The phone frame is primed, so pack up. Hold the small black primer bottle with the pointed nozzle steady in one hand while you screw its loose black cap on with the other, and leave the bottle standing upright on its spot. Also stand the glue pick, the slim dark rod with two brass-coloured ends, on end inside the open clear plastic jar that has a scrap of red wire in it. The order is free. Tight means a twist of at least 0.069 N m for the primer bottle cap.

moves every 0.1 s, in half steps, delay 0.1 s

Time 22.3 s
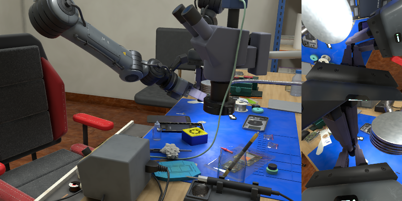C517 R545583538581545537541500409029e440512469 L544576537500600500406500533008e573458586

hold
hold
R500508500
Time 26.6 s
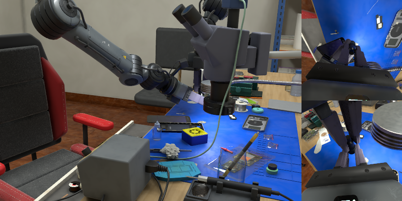C517 R545586538581545537541500409022e441513471 L544578537500600500584500446020e569479600

L500500500500554500500
L500500500500578500500
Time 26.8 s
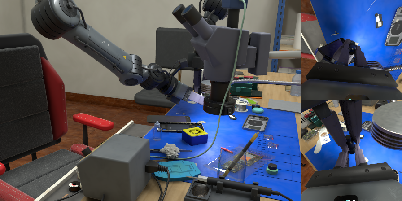C517 R545586538581545537541500409022e441513471 L544578537500600500576500435020e569478599

L500498500500596500500e509476486
L500498500500604500500
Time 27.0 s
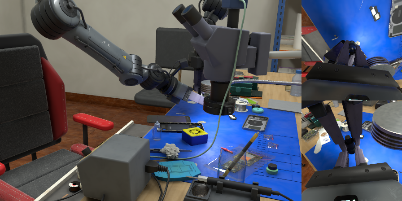C517 R545586538581545537541500409022e441513471 L544578537500600500541500409020e570476598

L499500498499606498500
L499500498499606498500
